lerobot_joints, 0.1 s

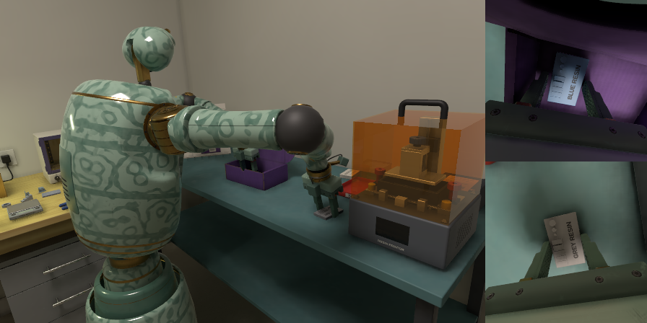R joints 118 71 -124 114 -126 68 -150, 508 -369 15, 26 0 -97, 0 -100 0, 47. L joints 108 21 -109 97 105 -84 111, 547 81 19, 16 3 -99, 15 -99 -1, 56. Torso joints 195. Base. Camera -166 -934 435, 53 80 -28, 82 -57 -7
{"right_j1.pos": 118.1, "right_j2.pos": 71.4, "right_j3.pos": -123.7, "right_j4.pos": 114.4, "right_j5.pos": -126.1, "right_j6.pos": 68.1, "right_j7.pos": -150.4, "right_grip.pos": 43, "left_j1.pos": 107.9, "left_j2.pos": 21.4, "left_j3.pos": -109.5, "left_j4.pos": 96.8, "left_j5.pos": 105.1, "left_j6.pos": -84.5, "left_j7.pos": 111.1, "left_grip.pos": 51, "t1.pos": 195.2, "forward.pos": 0.0, "left.pos": 0.0, "turn_left.pos": 0.0}

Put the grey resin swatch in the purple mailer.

{"right_j1.pos": 118.0, "right_j2.pos": 71.5, "right_j3.pos": -123.7, "right_j4.pos": 114.4, "right_j5.pos": -126.2, "right_j6.pos": 67.9, "right_j7.pos": -150.2, "right_grip.pos": 37, "left_j1.pos": 110.9, "left_j2.pos": 21.8, "left_j3.pos": -108.7, "left_j4.pos": 98.2, "left_j5.pos": 108.5, "left_j6.pos": -86.4, "left_j7.pos": 111.8, "left_grip.pos": 51, "t1.pos": 195.2, "forward.pos": 0.0, "left.pos": 0.1, "turn_left.pos": 0.0}
